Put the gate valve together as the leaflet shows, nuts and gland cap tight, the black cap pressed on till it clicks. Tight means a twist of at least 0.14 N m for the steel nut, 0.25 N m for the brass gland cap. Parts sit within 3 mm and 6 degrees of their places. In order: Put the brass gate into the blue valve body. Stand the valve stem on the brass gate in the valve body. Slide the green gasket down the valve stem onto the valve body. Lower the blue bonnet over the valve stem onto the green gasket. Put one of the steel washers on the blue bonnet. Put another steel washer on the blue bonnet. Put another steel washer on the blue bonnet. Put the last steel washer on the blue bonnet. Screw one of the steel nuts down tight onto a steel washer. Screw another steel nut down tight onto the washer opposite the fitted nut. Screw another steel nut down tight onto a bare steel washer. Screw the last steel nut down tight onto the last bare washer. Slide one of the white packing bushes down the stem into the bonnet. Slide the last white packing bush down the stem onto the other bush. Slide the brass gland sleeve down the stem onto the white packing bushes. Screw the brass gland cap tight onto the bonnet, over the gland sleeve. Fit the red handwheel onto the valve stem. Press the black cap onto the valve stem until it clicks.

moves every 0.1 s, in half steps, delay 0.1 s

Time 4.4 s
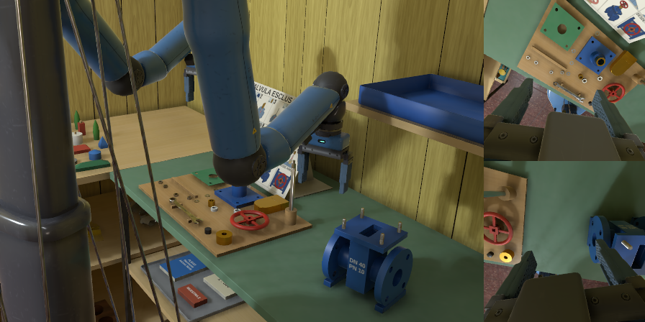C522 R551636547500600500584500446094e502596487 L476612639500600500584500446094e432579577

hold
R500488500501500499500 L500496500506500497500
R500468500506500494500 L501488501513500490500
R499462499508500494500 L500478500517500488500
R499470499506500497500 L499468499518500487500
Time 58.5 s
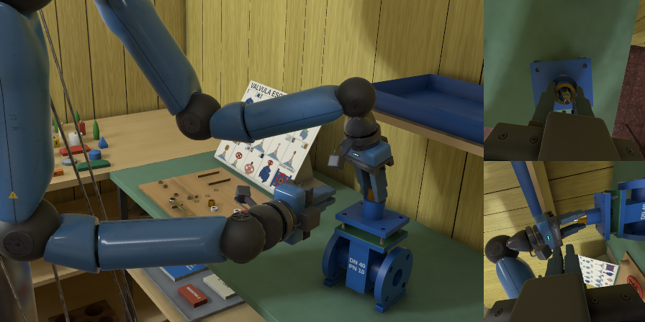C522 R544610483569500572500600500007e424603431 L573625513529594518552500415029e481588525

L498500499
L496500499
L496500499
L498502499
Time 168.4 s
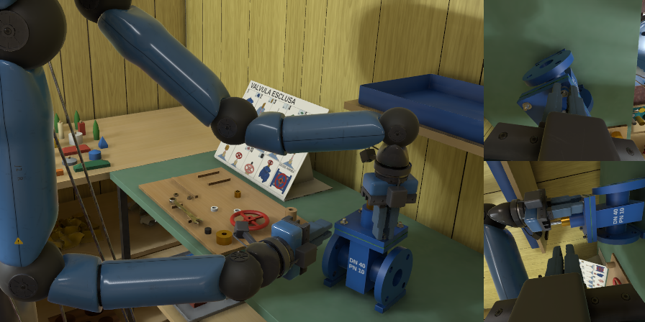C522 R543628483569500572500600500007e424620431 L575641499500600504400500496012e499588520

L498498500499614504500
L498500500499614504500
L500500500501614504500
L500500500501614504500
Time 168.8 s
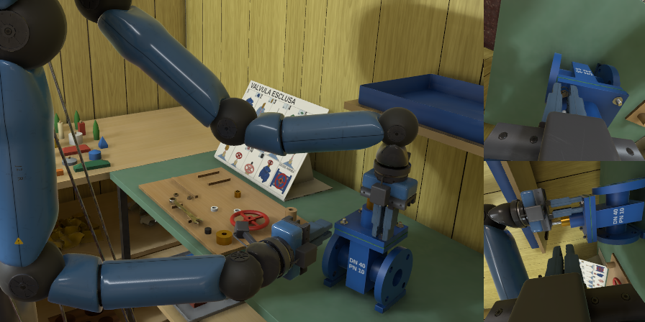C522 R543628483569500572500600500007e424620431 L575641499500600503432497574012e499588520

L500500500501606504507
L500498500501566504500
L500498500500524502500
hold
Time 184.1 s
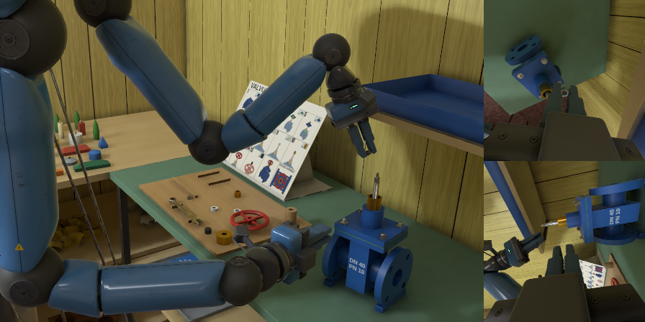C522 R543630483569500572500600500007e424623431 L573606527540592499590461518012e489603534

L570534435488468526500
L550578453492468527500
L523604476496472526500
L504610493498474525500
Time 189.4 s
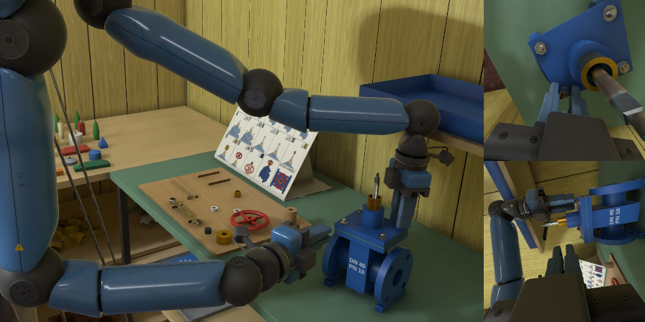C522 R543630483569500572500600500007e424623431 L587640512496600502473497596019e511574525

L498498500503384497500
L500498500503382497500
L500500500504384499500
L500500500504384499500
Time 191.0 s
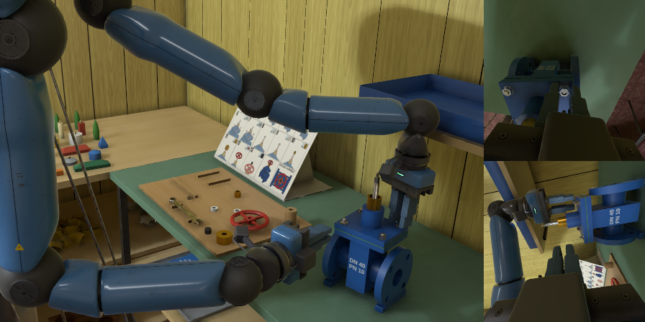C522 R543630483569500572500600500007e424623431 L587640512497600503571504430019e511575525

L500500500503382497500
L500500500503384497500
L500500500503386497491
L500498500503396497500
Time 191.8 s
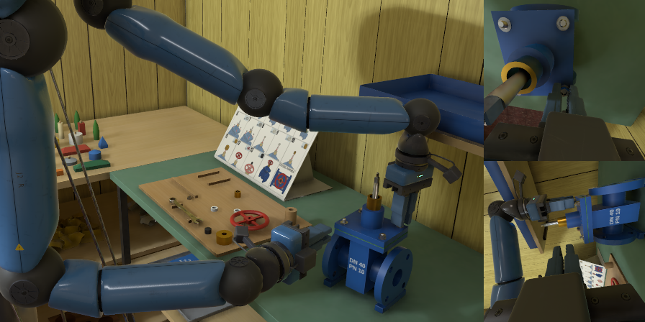C522 R543630483569500572500600500007e424623431 L588640512496600502581502559013e511574525

hold
L498500500500500500497
hold
hold
L498500499498550500500
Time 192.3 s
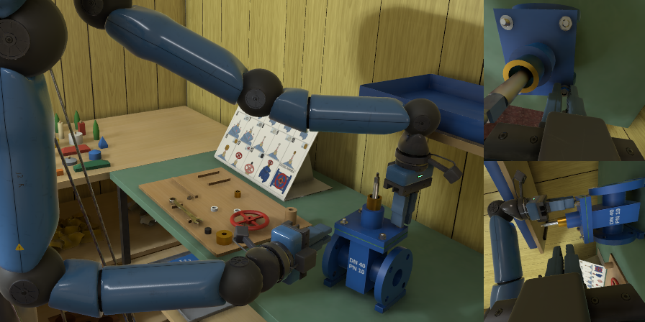C522 R543630483569500572500600500007e424623431 L588640512497600503580501560012e511574525

L498500499497598503500
L498500499495614503500
L498500500495614503500
L498500500497614503500
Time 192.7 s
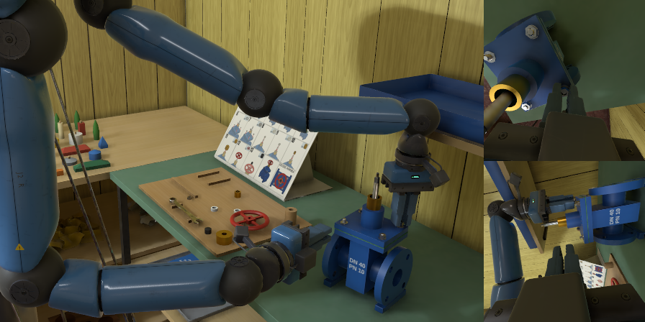C522 R543630483569500572500600500007e424623431 L588640512497600502600503506012e511575525

L498500500497614503500
L498500499497614503500
L498500499497614503500
L498500499497614503500
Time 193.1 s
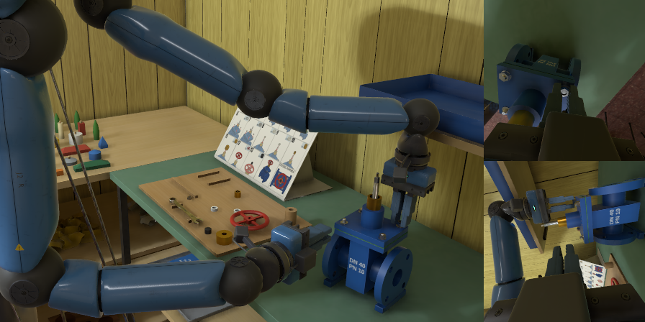C522 R543630483569500572500600500007e424623431 L588640512497600502569504428012e511575525

L498500499497616503500
L498500499497616503500
L498500499497614505500
L498500499497614505500
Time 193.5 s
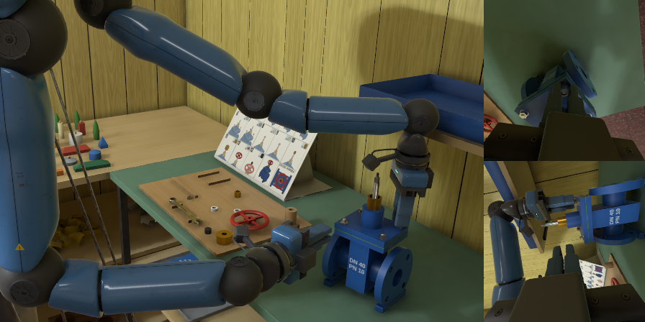C522 R543630483569500572500600500007e424623431 L588640512497600502478502402012e511575525

L498500499497614503500
L498500499495614503500
L498500499495614503500
L498500499497616503500
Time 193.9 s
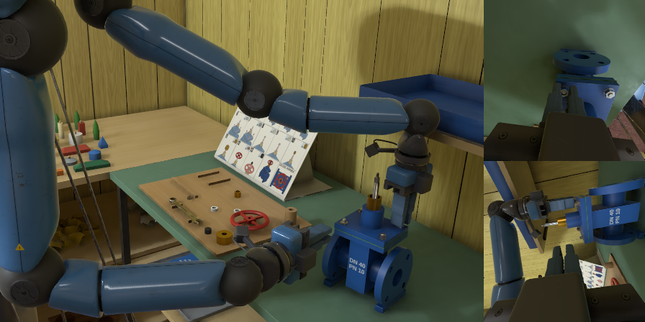C522 R543630483569500572500600500007e424623431 L588640512497600502417499444012e511575525

L498500499497616503500
L498500499497614503500
L498500499495614503500
L498500499495614503500
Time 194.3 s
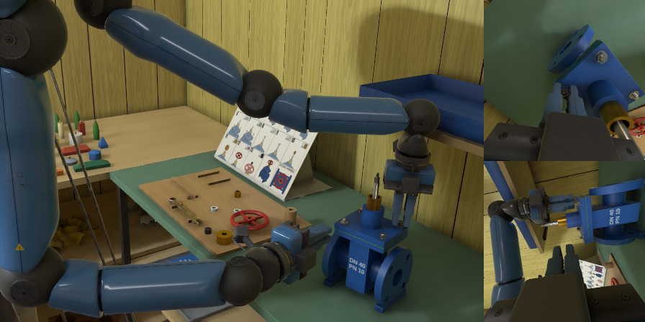C522 R543630483569500572500600500007e424623431 L588640512497600503404496528012e511575525

L498500499497614503500
L498500499497614503500
L498500499497606503507
L498500499499566502500
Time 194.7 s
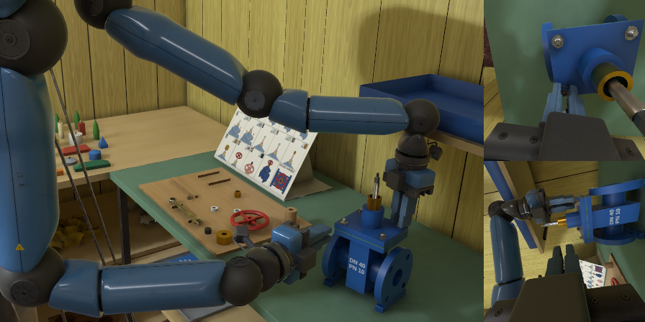C522 R543630483569500572500600500007e424623431 L588640512497600502460497592012e511575525

L498500499499524502500
hold
hold
hold
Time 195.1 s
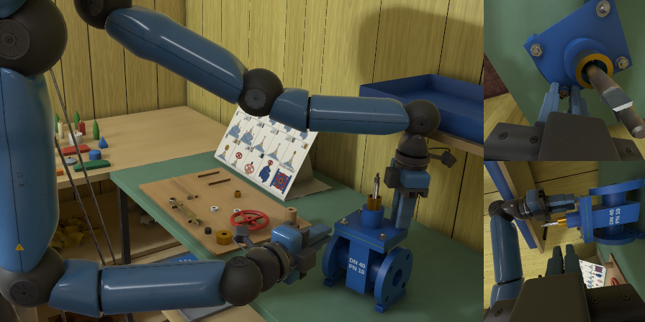C522 R543630483569500572500600500007e424623431 L587641512496600502489498599019e511574525

L500498500500492498500
L500498502501450498500
L500500502504406499500
L500500500504386499500
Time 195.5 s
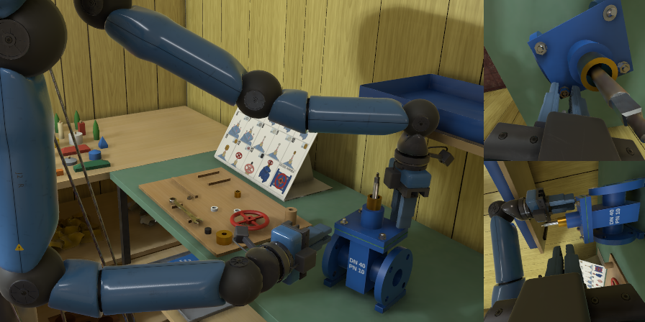C522 R543630483569500572500600500007e424623431 L587640512497600502473497596019e511575525

L500500498503384497500
L500498500505384497500
L498498500504384499500
L498500500503382497500
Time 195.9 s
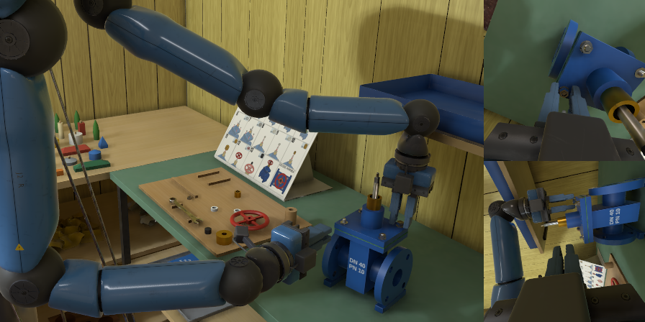C522 R543630483569500572500600500007e424623431 L588640512497600502409496541019e511575525

L500500500503382497500
L500500500504384499500
L500498500504384499500
L500500500503384497500
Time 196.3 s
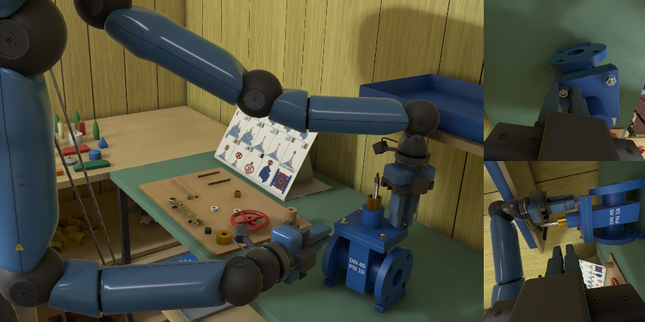C522 R543630483569500572500600500007e424623431 L587640512496600502417498445019e511574525

L500500500503384497500
L498500500503382497500
L498498500504382499500
L500500500504384499500
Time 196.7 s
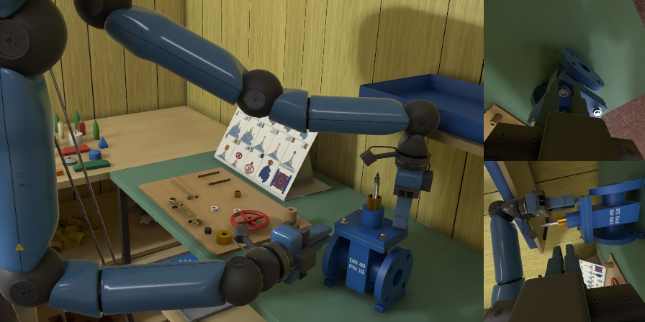C522 R543630483569500572500600500007e424623431 L587640512497600502480501402019e511575525

L500498500503384497500
L500498500503384497500
L500500500503382497500
L500500500503382497500
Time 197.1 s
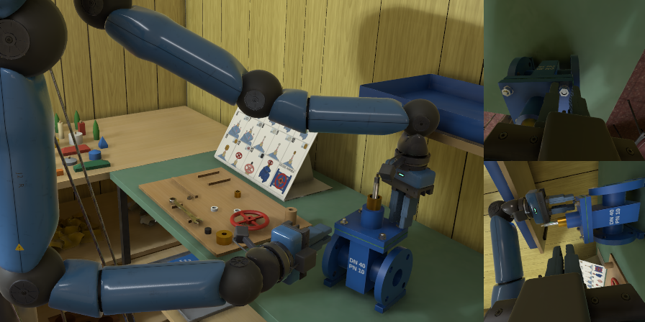C522 R543630483569500572500600500007e424623431 L587640512496600502571504430019e511575525

L498500500503384497500
L500500500504384499500
L500500500504386499491
L500498500503396497500
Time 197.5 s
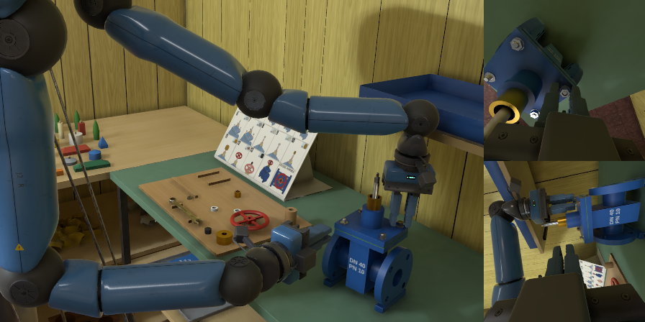C522 R543630483569500572500600500007e424623431 L587641512496600502600504500019e511574525

L500498500503412497500
L500498500502448500500
hold
hold
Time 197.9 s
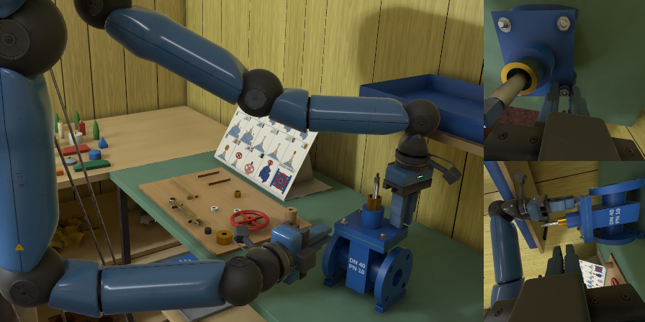C522 R543630483569500572500600500007e424623431 L587640512496600502581502559019e511574525

hold
L498500499500500500497
hold
L498500499500500500497
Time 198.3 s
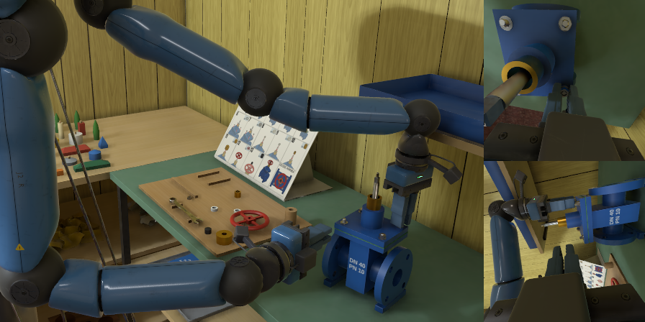C522 R543630483569500572500600500007e424623431 L588640512496600502580502560012e511574525

hold
hold
L498500499498548500500
L498500499497598503500
L498500499497614503500
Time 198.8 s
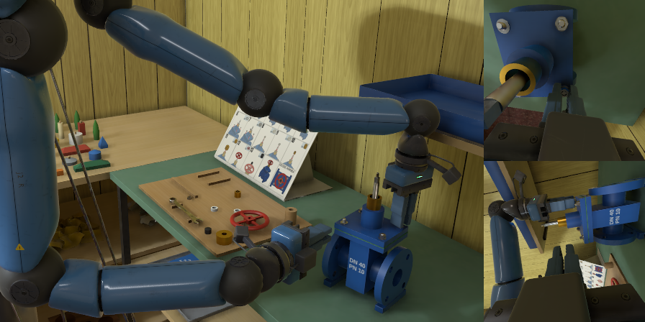C522 R543630483569500572500600500007e424623431 L588640512497600502588502548012e511575525

L498500499495614503500
L498500499495614503500
L498500499497614503500
L498500499497614503500
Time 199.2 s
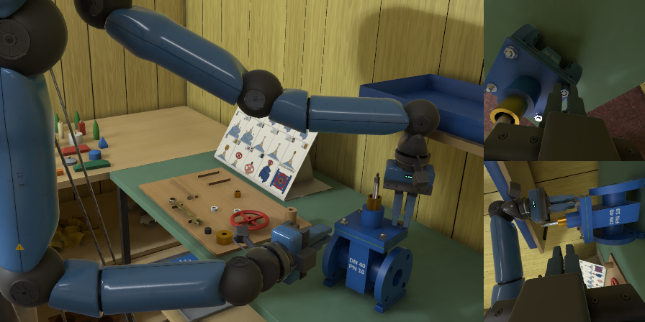C522 R543630483569500572500600500007e424623431 L588640512497600502593504463012e511575525

L498500499497614503500
L498500499497614505500
L498500499497614505500
L498500499495614503500
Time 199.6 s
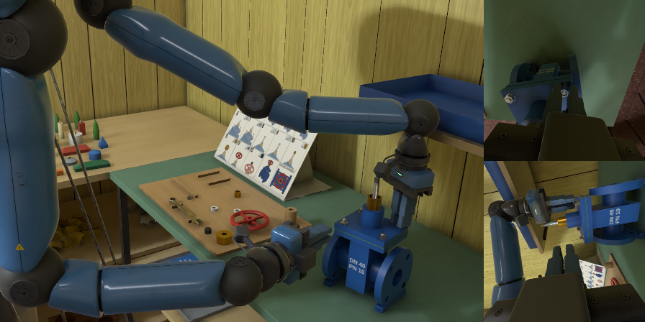C522 R543630483569500572500600500007e424623431 L588640512497600503532503405012e511575525

L498500499495614503500
L498500499497614503500
L498500499497616503500
L498500499497614503500
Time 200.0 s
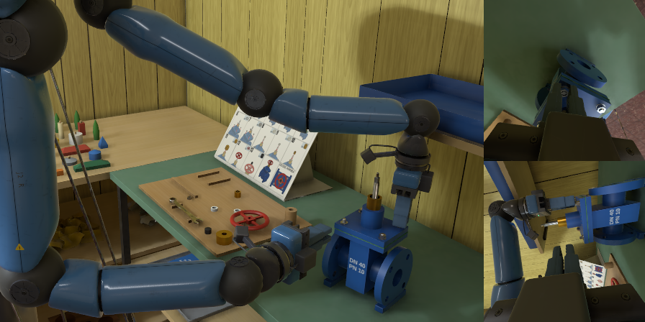C522 R543630483569500572500600500007e424623431 L588640512497600502448500415012e511575525

L498500499497614503500
L498500499497614503500
L498500499497614503500
L498500499495614503500
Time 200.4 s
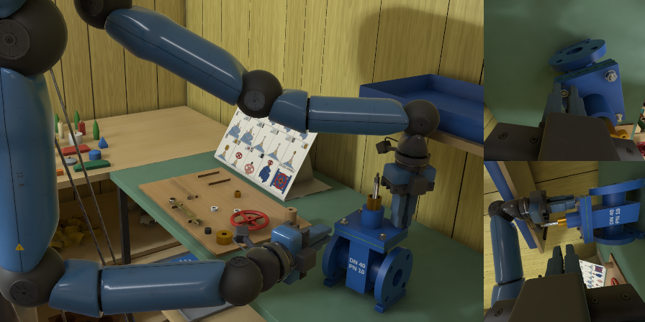C522 R543630483569500572500600500007e424623431 L588641512497600503400497496012e511575525

L498500499495614505500
L498500499497614503500
L498500499497616503500
L498500499497616503500
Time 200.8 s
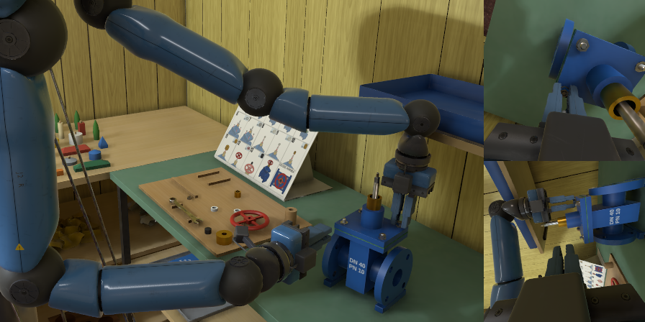C522 R543630483569500572500600500007e424623431 L588641512497600502433496574012e511575525

L498500499497606503507
L498500499497566503500
hold
hold
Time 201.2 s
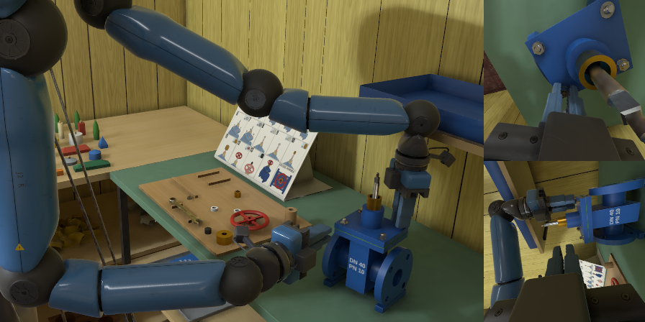C522 R543630483569500572500600500007e424623431 L588641512496600502488497599012e511574525

L498500499500500500500
L500498500
L500498502500492500500
L500498502501450498500
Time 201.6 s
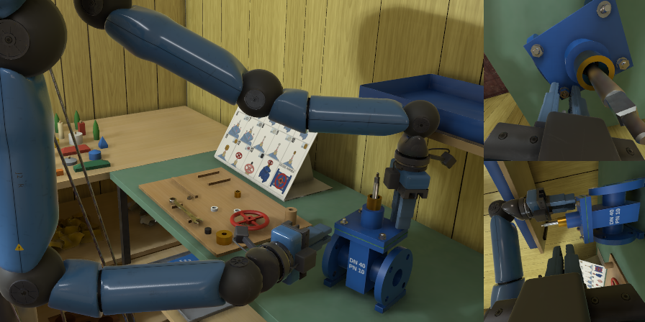C522 R543630483569500572500600500007e424623431 L587641512496600502488497599019e511574525

L500498500503406497500
L500500500503386497500
L500500500503382497500
L498500500504382499500
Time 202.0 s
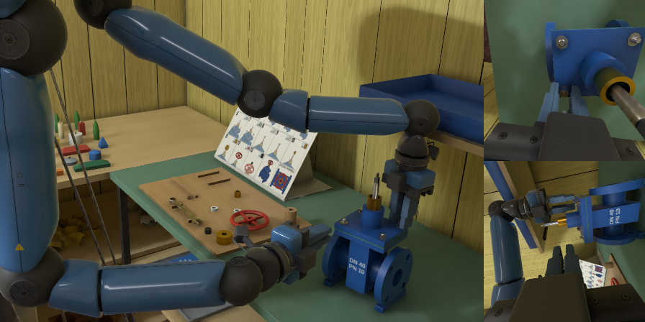C522 R543630483569500572500600500007e424623431 L587641512497600502435496576019e511575525

L498500500504384499500
L500500500503384497500
L500498500503382497500
L500498500503384497500
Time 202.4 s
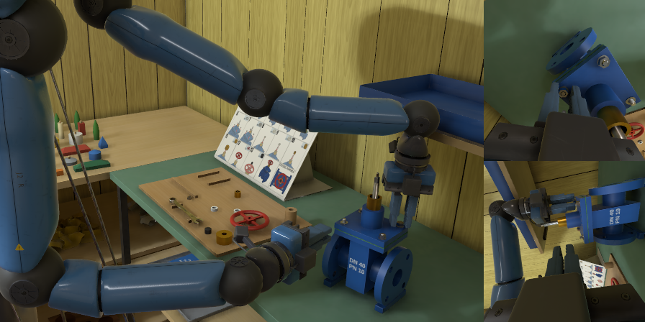C522 R543630483569500572500600500007e424623431 L587641512496600502400496497019e511575525

L500500500503384497500
L500500500504384499500
L500500500504382499500
L500498500503382497500
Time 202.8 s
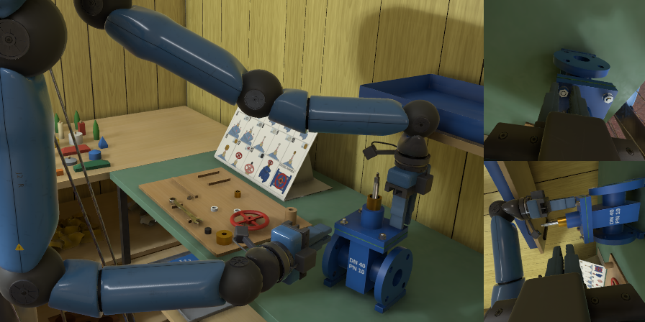C522 R543630483569500572500600500007e424623431 L587641512496600502439499421019e511574525

L498498500503384497500
L498498500503384497500
L500500500503382497500
L500500500504382499500
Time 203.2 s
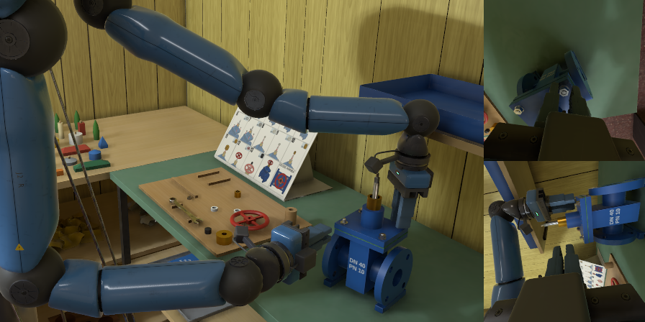C522 R543630483569500572500600500007e424623431 L587640512497600502524503403019e511575525

L500500500504384499500
L500500500503384497500
L500498500503384497500
L500498500503382497500
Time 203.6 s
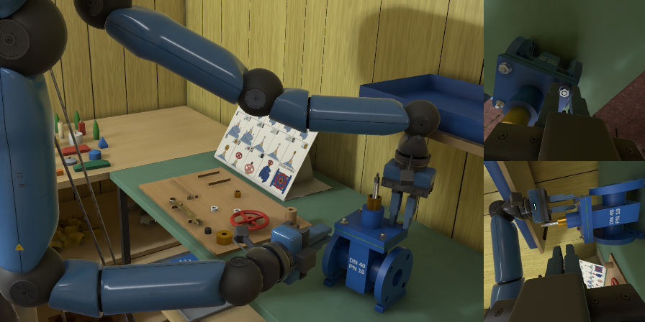C522 R543630483569500572500600500007e424623431 L587641512496600502590504457019e511574525

L500500500503386497491
L498500500503396497500
L498500500504412499500
L500500500502448500500
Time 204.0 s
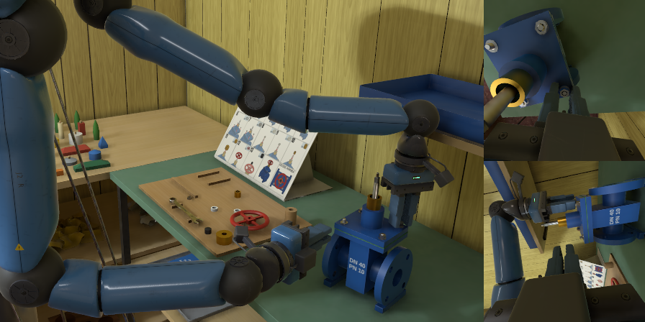C522 R543630483569500572500600500007e424623431 L587641512497600502588502547018e511575525

hold
L500500498500498500497
L500500498500500500497
hold
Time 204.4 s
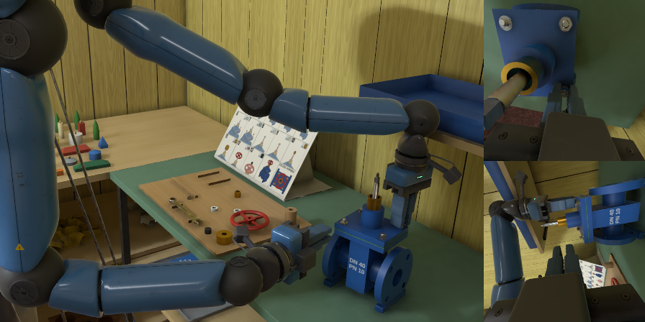C522 R543630483569500572500600500007e424623431 L587641512496600502580502560012e511574525

hold
L498500499498550500500
L498500499497598503500
L498500499497614503500
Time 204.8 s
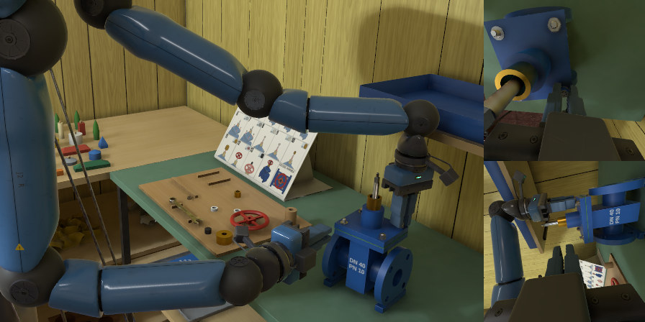C522 R543630483569500572500600500007e424623431 L588641512497600502592502538012e511575525

L498500499497616503500
L498500499495616503500
L498500499495616503500
L498500499497616503500
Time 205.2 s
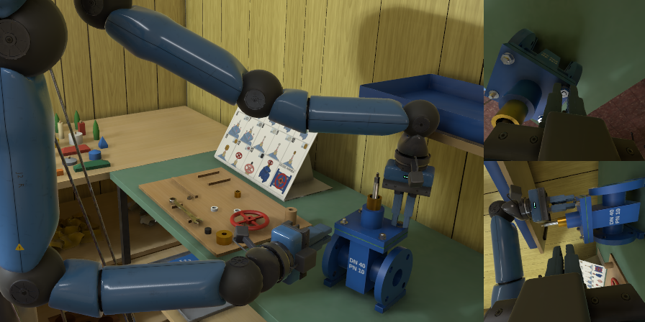C522 R543630483569500572500600500007e424623431 L588641512497600502583504445012e511575525

L498500499497616503500
L498500499497614505500
L498500499497614505500
L498500499497614503500
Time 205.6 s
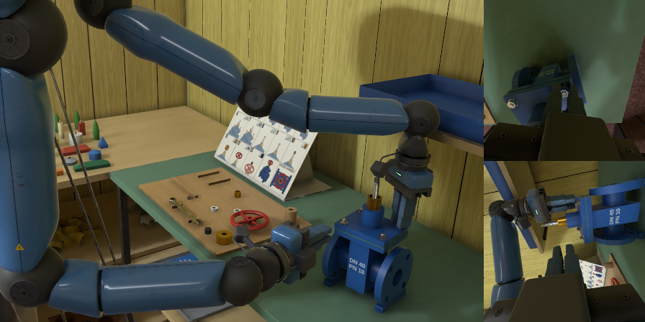C522 R543630483569500572500600500007e424623431 L588641512497600503522503402012e511574525

L498498499495616503500
L496498499495616503500
L496500499497614503500
L498500499497614503500
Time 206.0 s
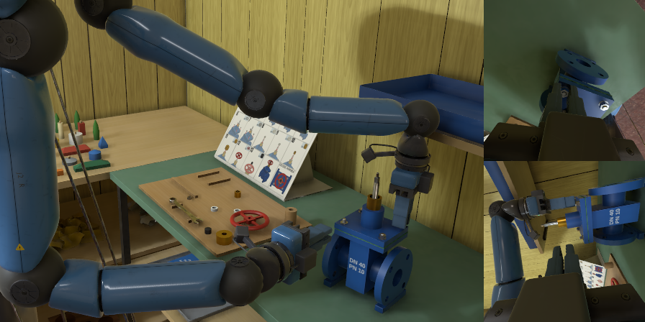C522 R544630483569500572500600500007e424623431 L588641512497600502439500421012e511575525

L498500500497614503500
L498500500497614503500
L498500500497614503500
L498500500497614503500
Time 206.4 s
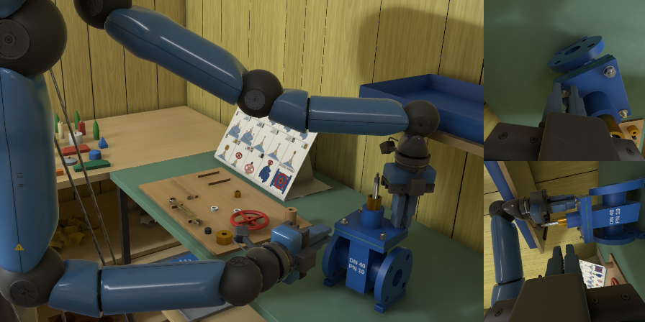C522 R543630483569500572500600500007e424623431 L588641512497600502400497496012e511575525

L498500500497614503500
L498500500497614503500
L498500500497614503500
L498500500497614503500
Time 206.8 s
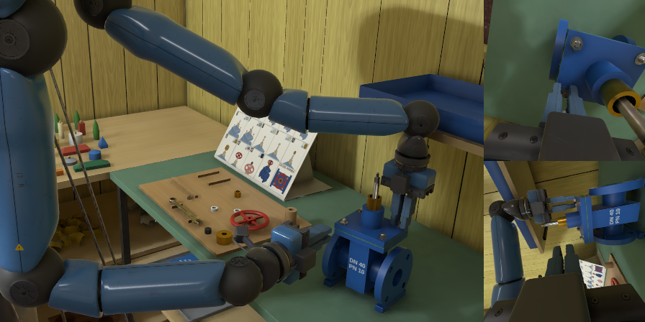C522 R543630483569500572500600500007e424623431 L587641512497600502433496574012e511575525

L498500500497606503507
L498500500499566502500
hold
L500500498500504500500
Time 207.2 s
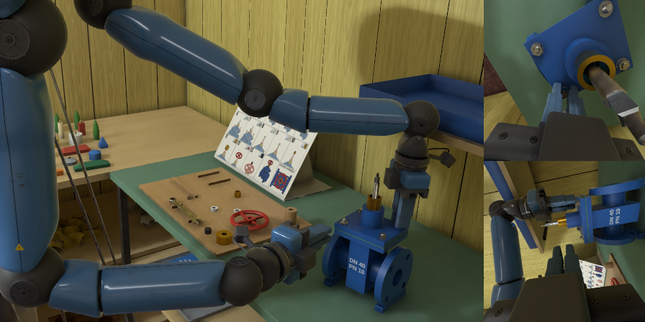C522 R543630483569500572500600500007e424623431 L587641512497600503488497599012e511575525

hold
L500498500
L500498500500492500500
L500498500500450500500
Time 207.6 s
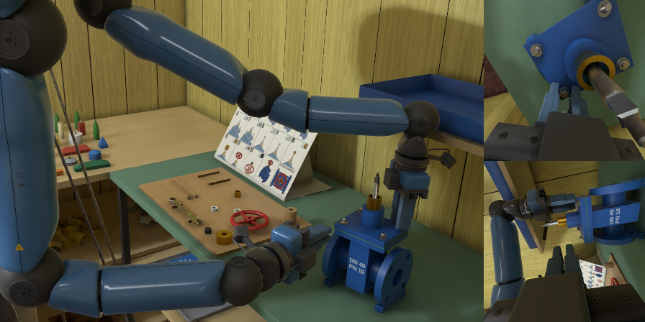C522 R543630483569500572500600500007e424623431 L587641512496600502486497599019e511574525

L500498500501406498500
L500498502503386497500
L498500500506384499500
L500500500504384499500
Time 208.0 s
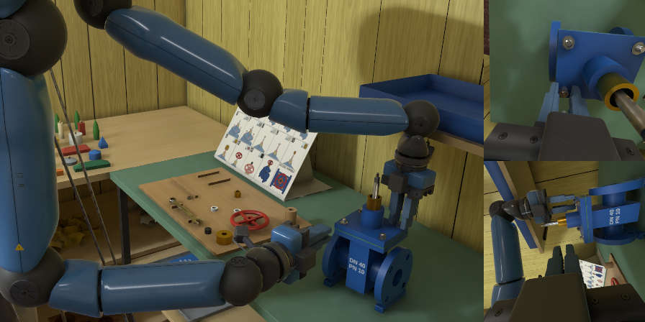C522 R543630483569500572500600500007e424623431 L587641512496600502420496560019e511574525

L500498500503382497500
L500498500505382497500
L498500500503382497500
L500500500503384497500
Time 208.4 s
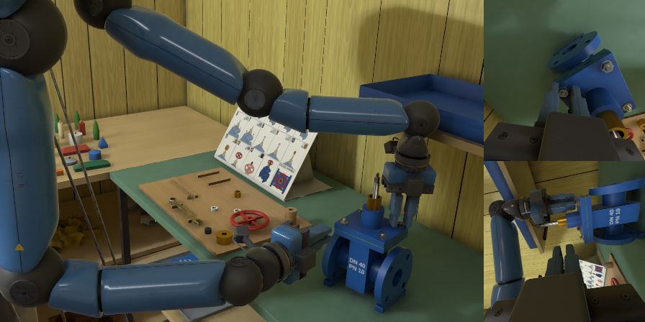C522 R543630483569500572500600500007e424623431 L587641512497600502401497486019e511575525

L500500500504384499500
L500498500504384499500
L498498500503384497500
L498500500503382497500
